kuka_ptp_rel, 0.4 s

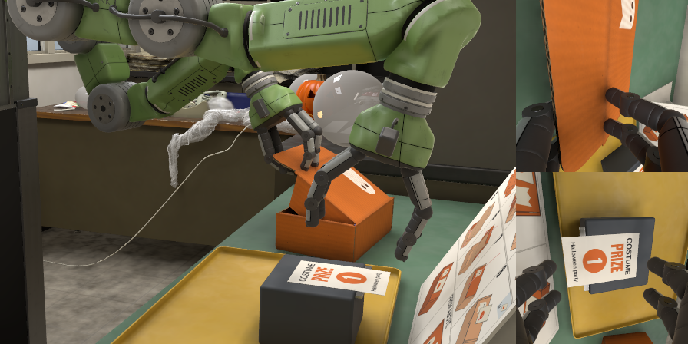R joints 6 47 26 25 59 -148 -124, 615 -255 143, -26 1 -97, -97 3 26, 92, tips 18 -54 147, 18 54 147, -18 54 147, -18 -54 147. L joints -15 -27 42 109 34 -109 -144, 486 91 140, 54 -13 -83, 80 -20 56, 3, tips 19 10 144, 18 -8 144, -18 -8 144, -18 9 144. Torso joints 707. Base. Camera 669 -995 369, -23 95 -22, 97 24 3

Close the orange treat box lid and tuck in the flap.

R: PTP_REL {A1 0.01, A2 -0.14, A3 0.20, A4 0.00, A5 0.08, A6 -0.09, A7 0.07}
R: GRIP(92.6)
L: PTP_REL {A1 -0.13, A2 -0.50, A3 -0.19, A4 0.46, A5 -0.25, A6 0.34, A7 -0.06}
L: GRIP(7.0)
L: SET_thumb({thumb_x 0.0, thumb_y 4.0, thumb_z 1.3})
L: SET_index({index_x 0.0, index_y -7.4, index_z 2.2})
L: SET_middle({middle_x 0.0, middle_y -8.0, middle_z 2.4})
L: SET_ring({ring_x 0.0, ring_y 6.4, ring_z 2.3})
